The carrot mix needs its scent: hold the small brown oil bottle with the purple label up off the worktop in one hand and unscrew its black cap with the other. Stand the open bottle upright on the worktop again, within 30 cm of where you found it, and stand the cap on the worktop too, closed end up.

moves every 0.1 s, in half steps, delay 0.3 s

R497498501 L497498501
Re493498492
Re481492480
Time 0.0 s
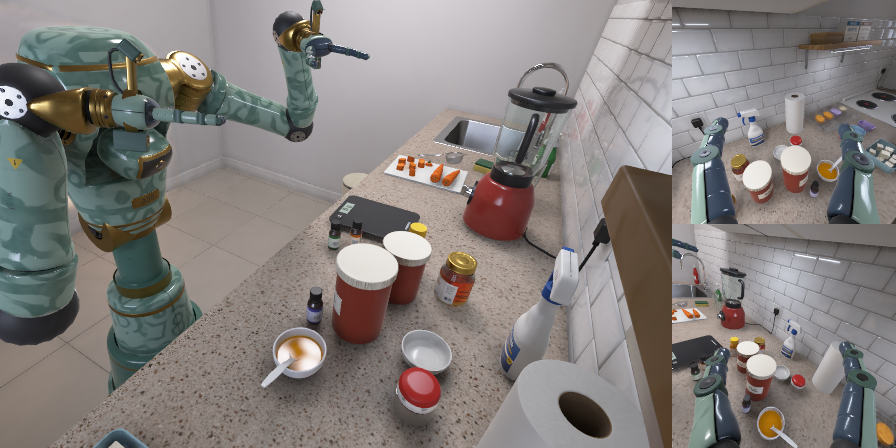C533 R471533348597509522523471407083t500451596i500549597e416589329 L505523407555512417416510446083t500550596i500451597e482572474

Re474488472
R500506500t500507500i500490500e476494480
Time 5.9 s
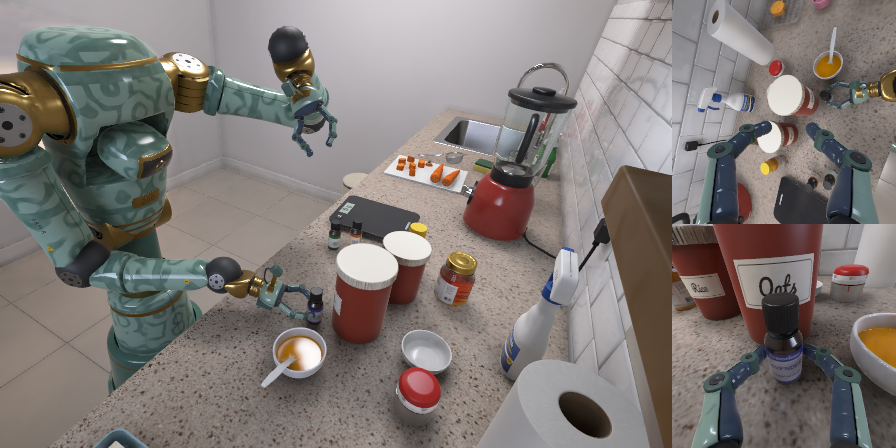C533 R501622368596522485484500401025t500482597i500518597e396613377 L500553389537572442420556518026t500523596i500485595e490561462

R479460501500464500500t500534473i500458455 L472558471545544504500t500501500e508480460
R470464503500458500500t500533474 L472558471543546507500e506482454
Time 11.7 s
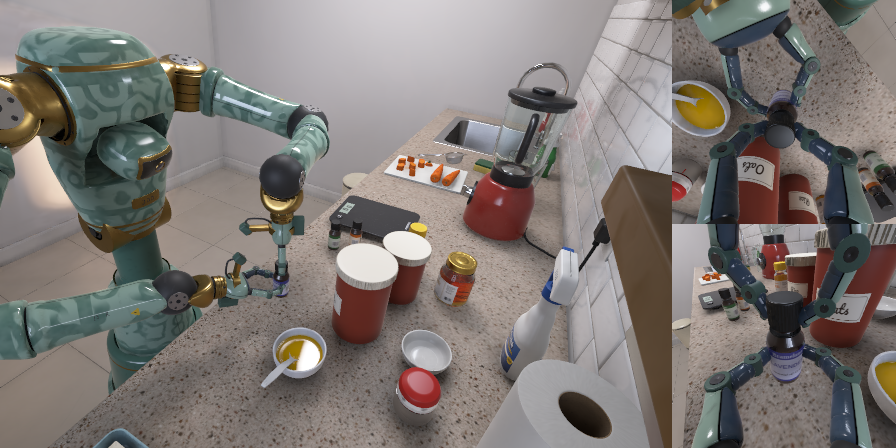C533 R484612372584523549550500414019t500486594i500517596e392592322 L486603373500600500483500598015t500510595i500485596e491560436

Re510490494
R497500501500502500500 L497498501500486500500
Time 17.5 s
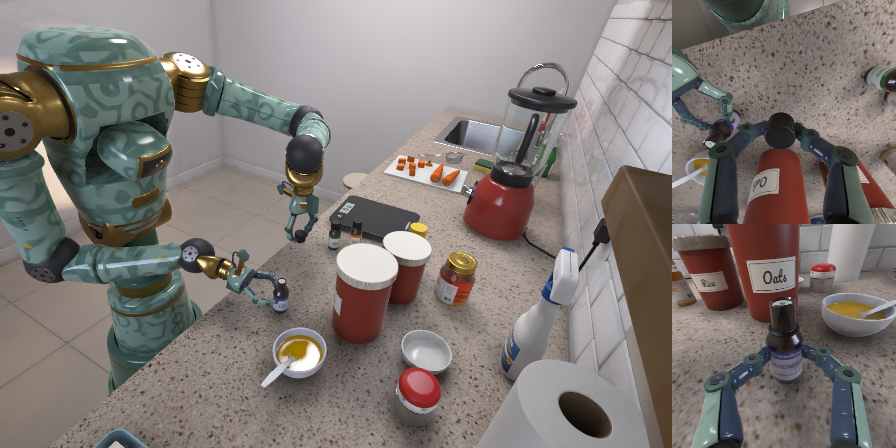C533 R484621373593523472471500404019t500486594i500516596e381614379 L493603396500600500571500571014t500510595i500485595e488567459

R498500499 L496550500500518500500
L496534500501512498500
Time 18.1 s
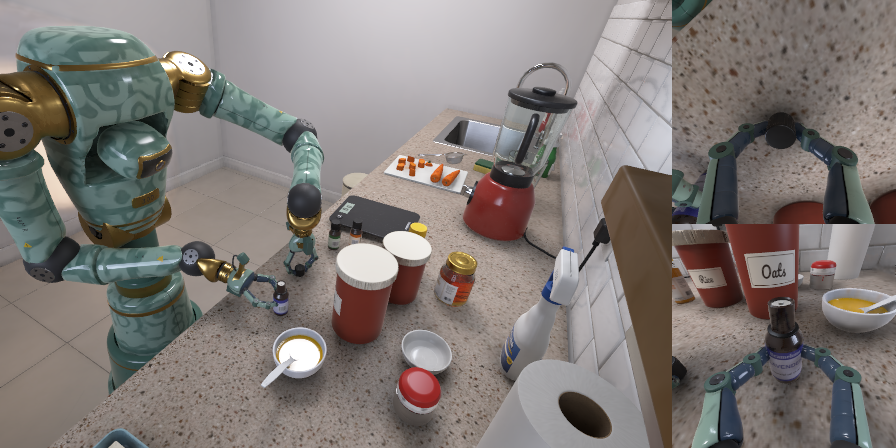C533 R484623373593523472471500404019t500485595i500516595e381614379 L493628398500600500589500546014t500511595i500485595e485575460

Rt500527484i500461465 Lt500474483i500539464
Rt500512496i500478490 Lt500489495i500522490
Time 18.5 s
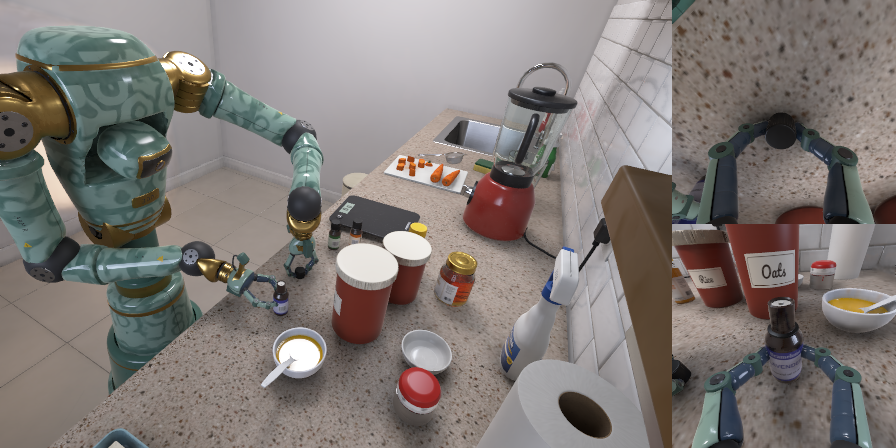C533 R484623373593523472471500404019t500485595i500516595e381614379 L493629398500600500589500545014t500511595i500485595e485576460

Rt500497499i500505500 Lt500504500i500496500
Rt500485500i500515500 Lt500514501i500488501
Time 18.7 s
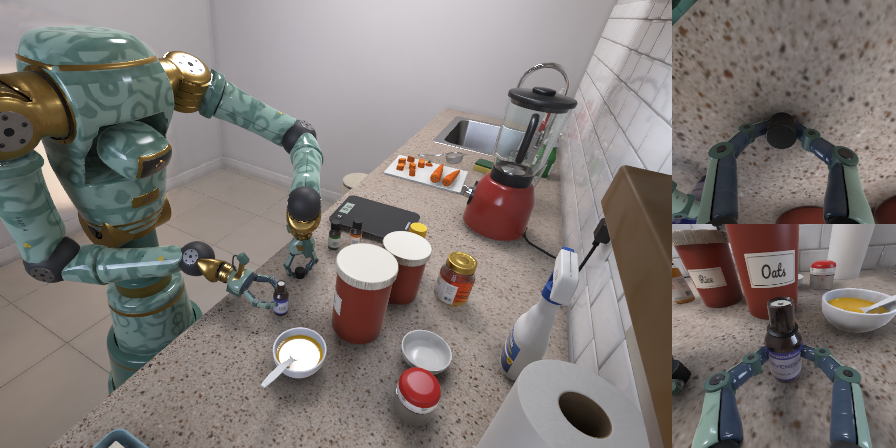C533 R484623373593523472471500404021t500484596i500516596e381614379 L493629398499600500589500545016t500512595i500485596e485576460

Rt500484501i500514501 Lt500517501i500486501
Rt500489501 Lt500518501i500485501
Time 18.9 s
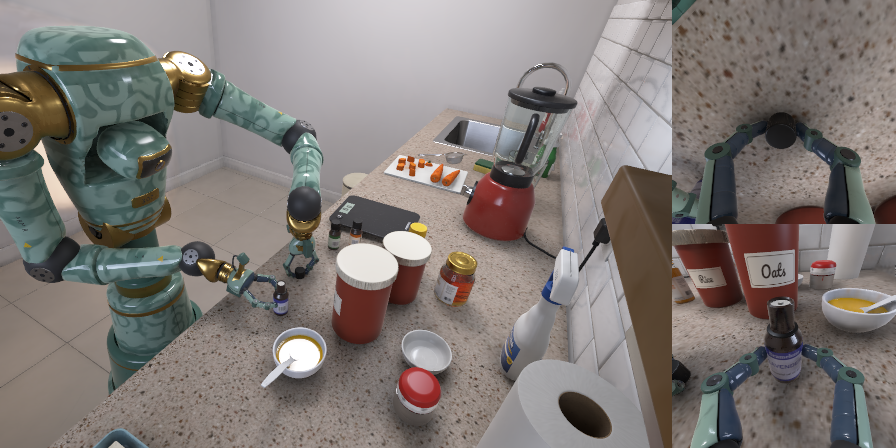C533 R484623373593523472471500404025t500482595i500518596e381614379 L493629398499600500589500545020t500513595i500483595e485576460

Lt500513500i500488500
Li500490500
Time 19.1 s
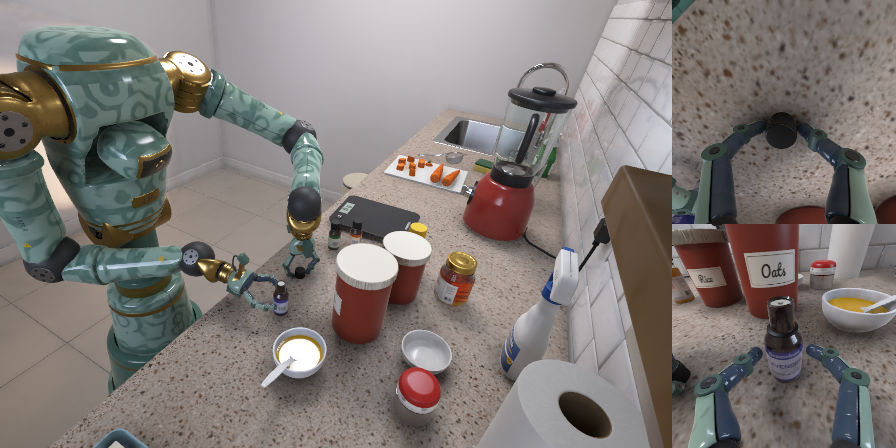C533 R484623373593523472471500404041t500474596i500526596e381614379 L493629398499600500589500545030t500519595i500479596e485576460

Lt500498500i500496501
Re505504471 Lt500488500i500514499
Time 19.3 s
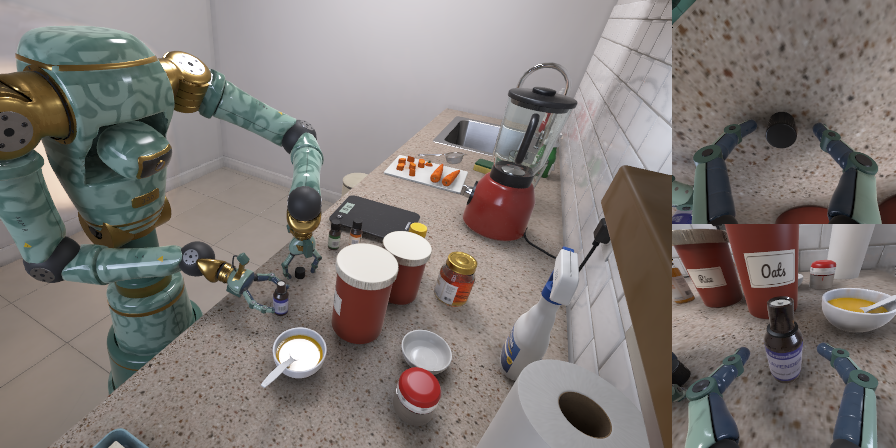C533 R484623373593523472471500404054t500467596i500532597e381614379 L494629398499600500589500545047t500531596i500473596e485576460

Re511504439 Lt500475496i500534491
Re518502425 Lt500466488i500546476
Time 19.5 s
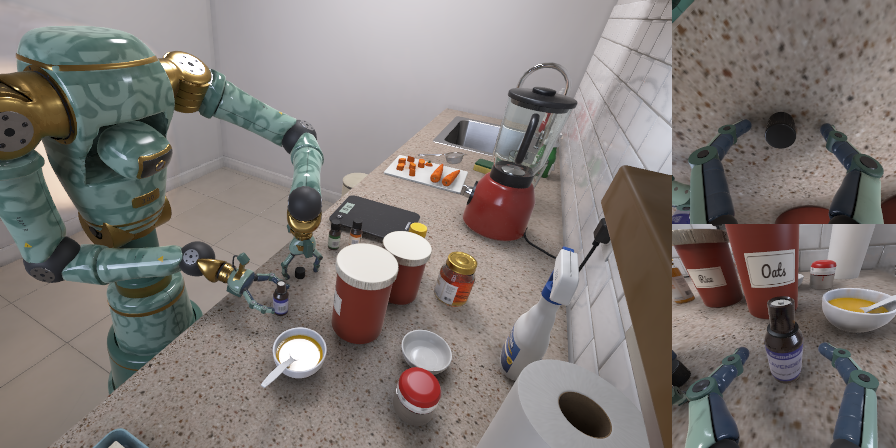C533 R484623373593523472471500404055t500467596i500533597e381614379 L494629398499600500589501545055t500535596i500469596e485576460

R498498499e524496423 Lt500505501i500491502
Re528492423 Lt500513502i500480505
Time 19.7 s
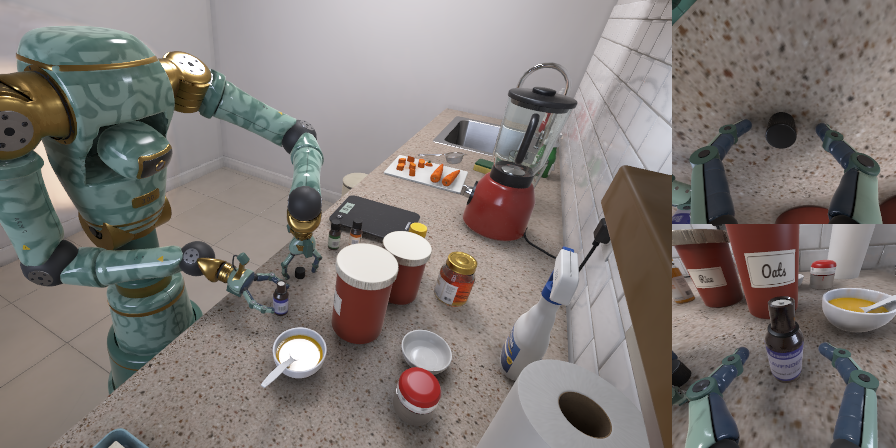C533 R484623373593523472471500404055t500467596i500533597e381614377 L493629398499600500589501545043t500528596i500474596e485576460

R493498501e520492443 L497494501t500514502i500477504
R483496503e499496479 L497484501t500512501i500486501
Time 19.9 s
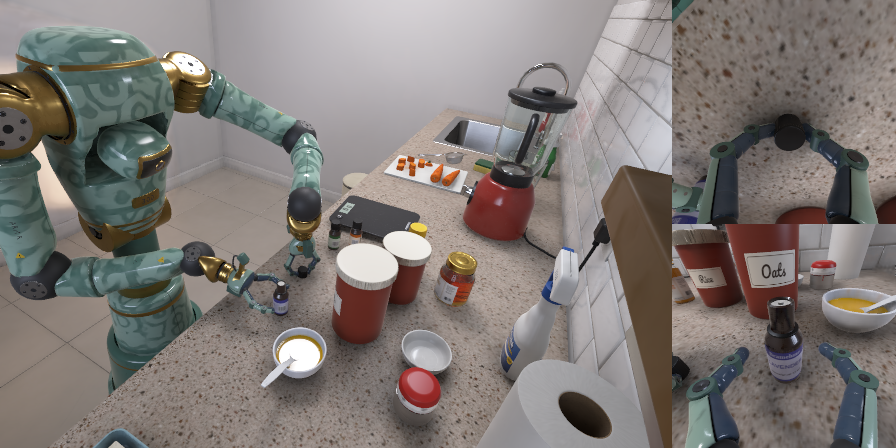C533 R484623373593523472471500404055t500467596i500533597e383614369 L493629398499600500589500546016t500517594i500490592e485576460

R470488508e477500502 L497462501499500497500t500503500i500491500
R452480512e463500504 L494436504495500493500t500497500i500501500
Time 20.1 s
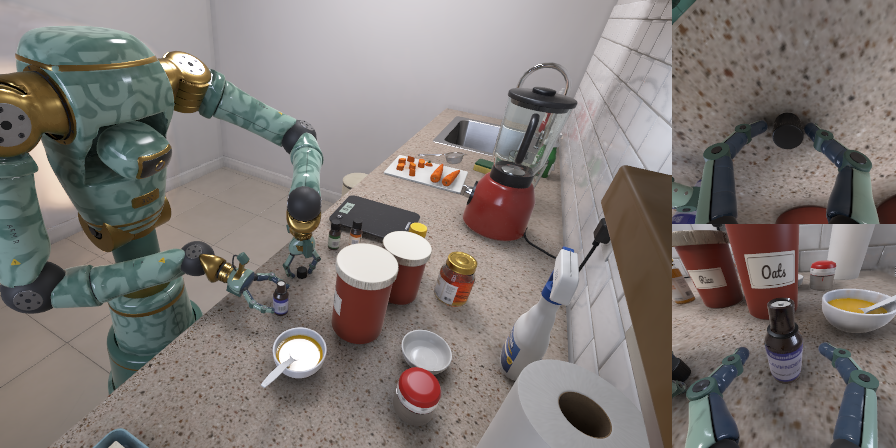C533 R484622372593523472471500404055t500467596i500533597e386613361 L493629398500600500589500546035t500525596i500479596e485576460

R443472517e458498500 L488420507490502484500i500504500
R443464517 L482418509483500474500
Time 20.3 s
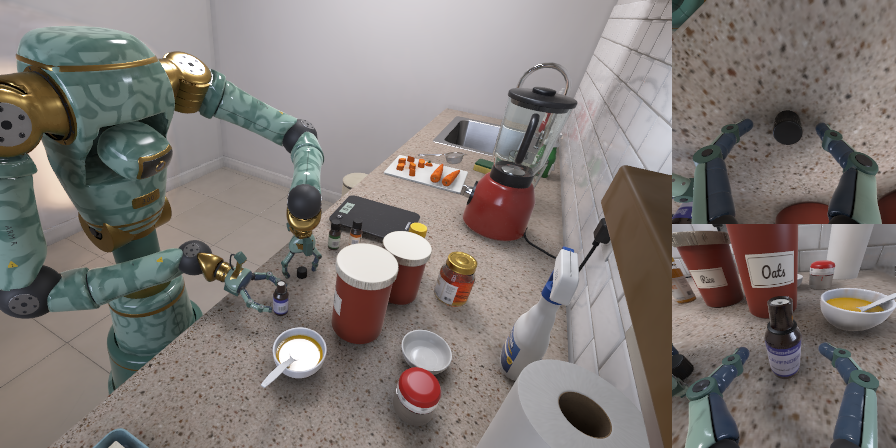C533 R482622373593523472471500404055t500467596i500533597e386613358 L493627398499600500589500546052t500532597i500469597e485575460

R452460512 L479424512481500471500
R459460511 L478432514480500473500
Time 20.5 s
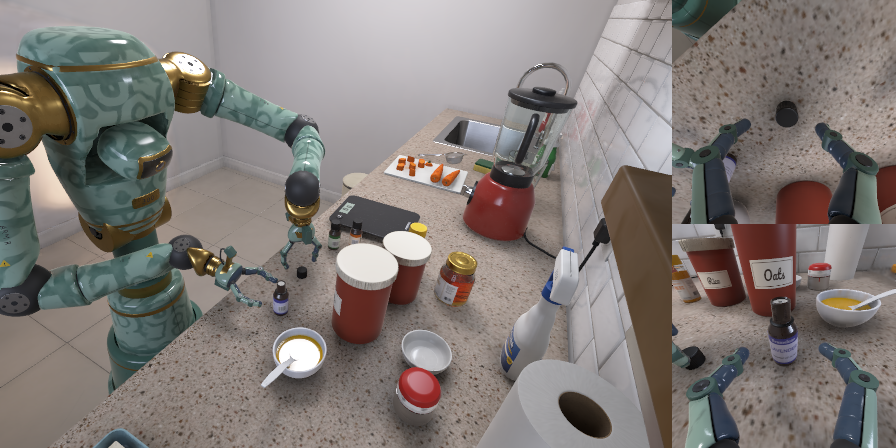C533 R477620375593523472471500404055t500467596i500533597e381613359 L493619399503600497589498545049t500530597i500469597e486573462

R470466508e487496496 L481448511484500479500
R480476504e496496489 L488466507491500487500
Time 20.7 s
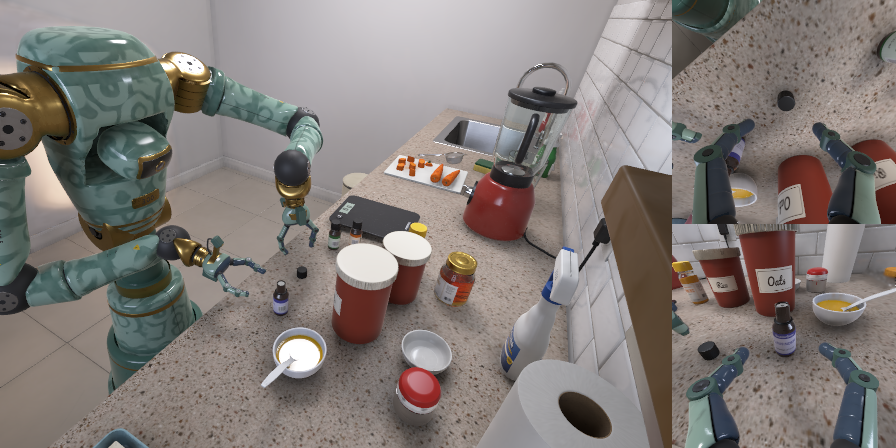C533 R471616376593523472471500404055t500467596i500533597e377612359 L491610400513599491589492546045t500528597i500472597e486570466

R490486502e503498490 L492482503495500491500
L495492502
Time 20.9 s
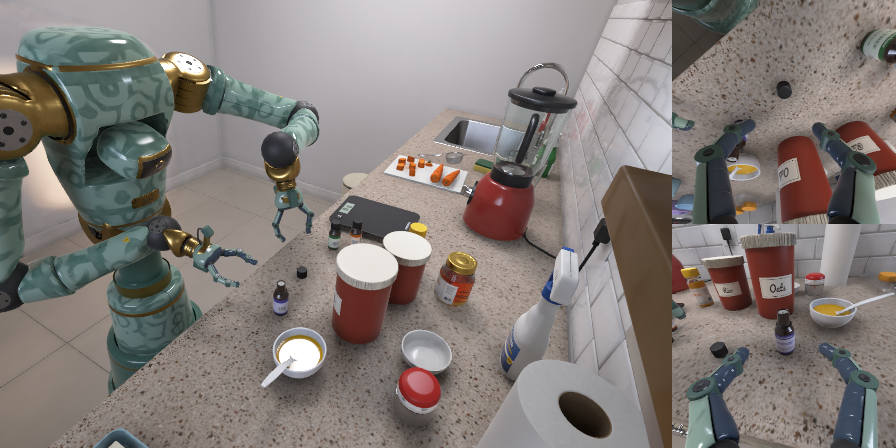C533 R467612378593523472471500404055t500467596i500533597e374612359 L489604401523596483588487546045t500528597i500472597e485567470

hold
hold
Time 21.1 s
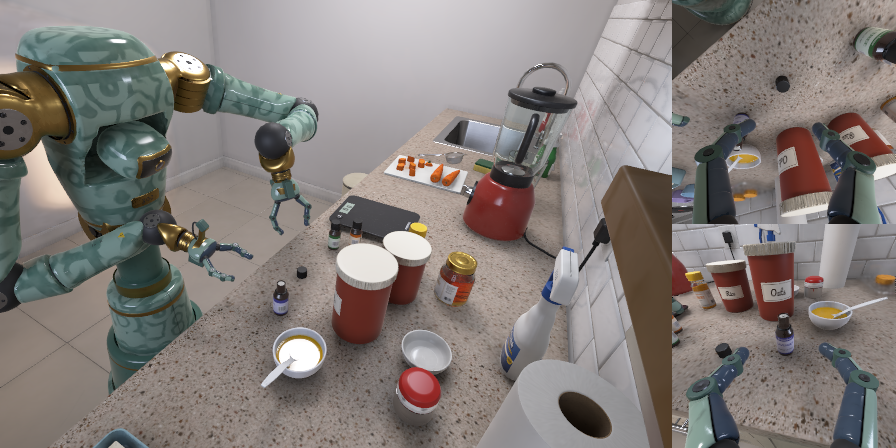C533 R466610378593523472471500404055t500467596i500533597e373612358 L488601402527594481587485547045t500528597i500472597e485566472

hold
hold
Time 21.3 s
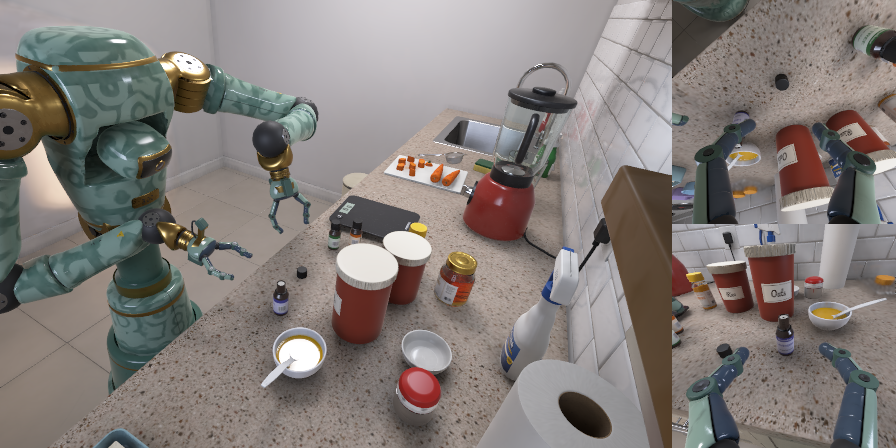C533 R466609378593523472471500404055t500467596i500533597e373612357 L488600402528594480587484547045t500528597i500472597e485565472

hold
hold
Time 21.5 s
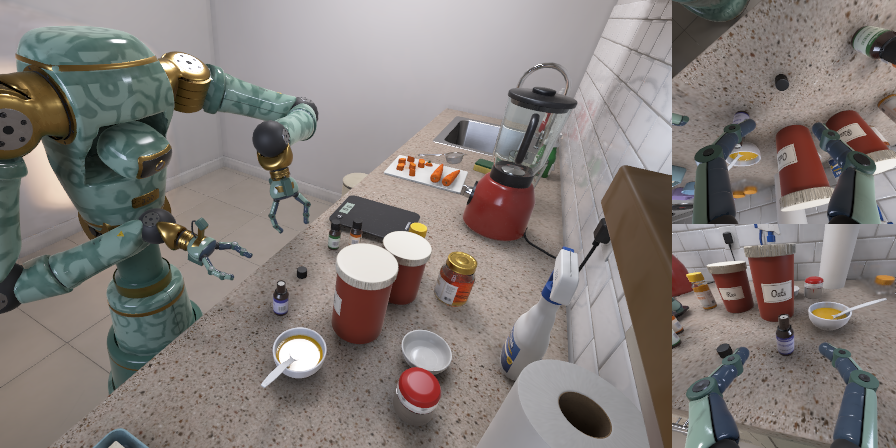C533 R466609378593523472471500404055t500467596i500533597e373612357 L488600402528594480587484547045t500528597i500472597e485565472

hold
hold
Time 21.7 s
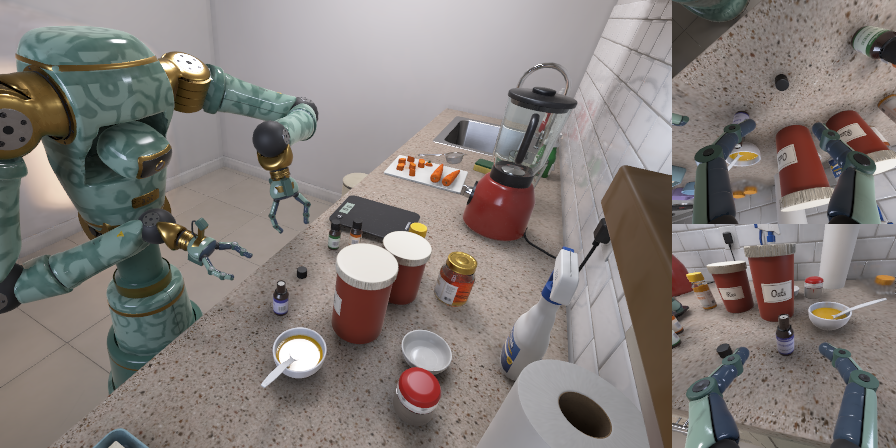C533 R466609378593523472471500404055t500467596i500533597e373612357 L488600402528594480587484547045t500528597i500472597e485565472

hold
hold
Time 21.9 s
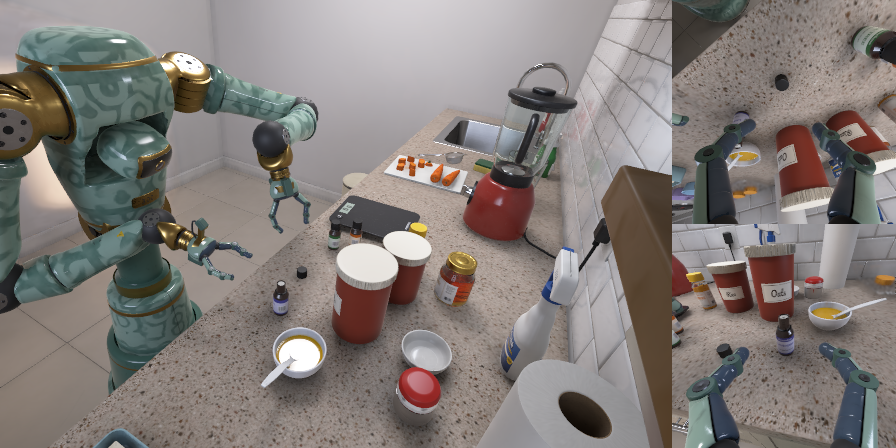C533 R466609378593523472471500404055t500467596i500533597e373612357 L488600402528594480587484547045t500528597i500472597e485565472

done
